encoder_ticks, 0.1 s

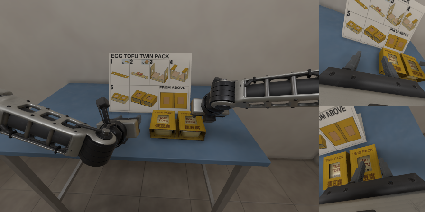R joints 108 28 -119 100 62 -54 -97, 572 -96 90, 63 6 -78, 6 -100 -3, 40. L joints 103 44 -126 133 8 -80 -59, 493 168 109, 93 2 -37, 7 -99 11, 60. Torso joints 324. Base. Camera 128 12 417, 83 11 -55, 13 -99 0
3280,2364,699,3180,2753,1428,945,40,3222,2553,613,3557,2139,1137,1374,60,324,0,0,2048

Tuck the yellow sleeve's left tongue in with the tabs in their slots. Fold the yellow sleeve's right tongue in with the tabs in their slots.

3291,2479,681,3311,2586,1432,1046,49,3222,2553,613,3556,2139,1136,1374,60,324,0,0,2048
